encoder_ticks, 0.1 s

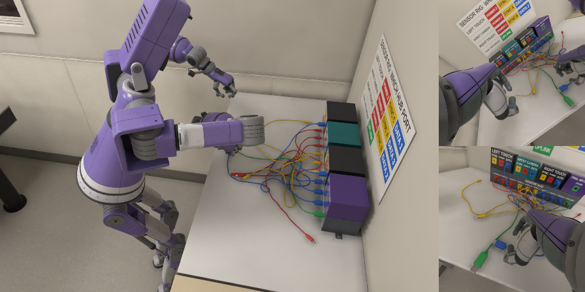R joints 109 10 -125 126 -145 93 -14, 377 16 39, 16 28 -95, 86 -51 0, 14, tips 18 26 106, 17 68 108, 6 43 74, -10 40 66. L joints 105 81 -89 133 70 -41 22, 428 188 188, 14 -12 -98, -77 60 -19, 7, tips 17 -31 106, 18 -63 108, 6 -43 74, -10 -40 66. Torso joints 468. Base. Camera 45 -946 1041, 21 69 -69, 95 -31 -3
3290,2165,629,3486,404,3102,1890,14,18,26,106,17,68,108,6,43,74,-10,40,66,3244,2969,1037,3561,2848,1581,2295,7,17,-31,106,18,-63,108,6,-43,74,-10,-40,66,468,0,0,2048

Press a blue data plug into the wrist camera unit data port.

3261,2138,623,3433,391,3095,1897,14,17,26,106,17,68,108,6,43,74,-10,41,66,3244,2968,1037,3561,2848,1581,2295,7,17,-31,106,18,-63,108,6,-44,75,-10,-40,66,468,0,0,2048
